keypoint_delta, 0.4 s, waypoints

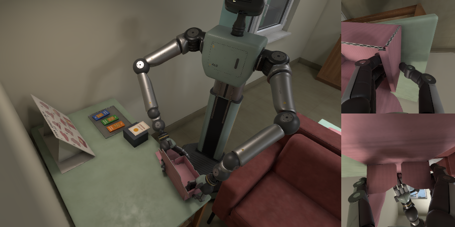R 95 1000 728, 45 57 -69, 83 1 55, 126, tips 0 -79 143, 23 78 145, 0 78 145, -23 77 144. L 184 1015 556, -41 91 3, 41 22 -89, 12, tips 0 11 141, 23 -20 145, 0 -20 147, -23 -21 147. Base. Camera 1824, 4 65 75, 100 -7 0

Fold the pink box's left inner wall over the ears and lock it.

R500501500500500499500501500t500502500i500500500m500497501r500501500 L455488505590517491580528498t500502500i500502500m500498500r500498500 B500500500
